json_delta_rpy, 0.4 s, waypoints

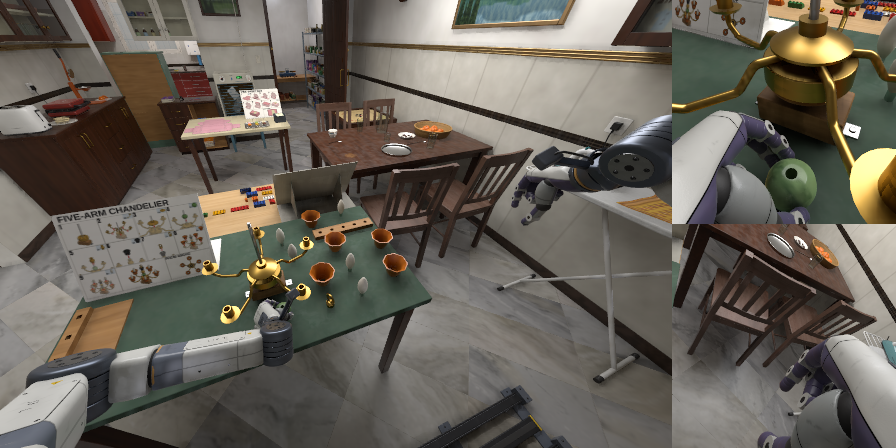R 540 -417 1179, 9 -2 -100, 98 -17 9, 26, tips 15 18 124, 15 76 125, 7 43 74, -10 40 66, -21 39 59. L 504 168 815, 52 -25 -82, -44 -90 0, 43, tips 15 -19 124, 24 -77 125, 7 -76 125, -10 -41 57, -22 -40 52. Base. Head 0 40. Camera 134 1 1477, 77 0 -64, 0 -100 0

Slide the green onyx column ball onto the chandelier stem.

{"right": {"position": {"x": 0.8, "y": -0.4, "z": -0.3}, "grip": 0.28, "thumb": {"thumb_x": -0.1, "thumb_y": 0.0, "thumb_z": 0.0}, "index": {"index_x": -0.1, "index_y": 0.4, "index_z": 0.5}, "middle": {"middle_x": 0.0, "middle_y": 0.0, "middle_z": 0.1}, "ring": {"ring_x": 0.0, "ring_y": 0.2, "ring_z": -0.4}, "little": {"little_x": -0.6, "little_y": -0.2, "little_z": 0.2}}, "left": {"position": {"x": -4.0, "y": 2.7, "z": 0.3}, "rotation": {"roll": 0.0, "pitch": -0.1, "yaw": 0.0}, "grip": 0.29, "thumb": {"thumb_x": 1.3, "thumb_y": -13.1, "thumb_z": -2.2}, "index": {"index_x": -0.7, "index_y": 7.2, "index_z": -1.0}, "middle": {"middle_x": -0.1, "middle_y": 6.2, "middle_z": -1.3}, "ring": {"ring_x": -0.5, "ring_y": -0.8, "ring_z": -0.8}, "little": {"little_x": -0.1, "little_y": -1.2, "little_z": -1.1}}}
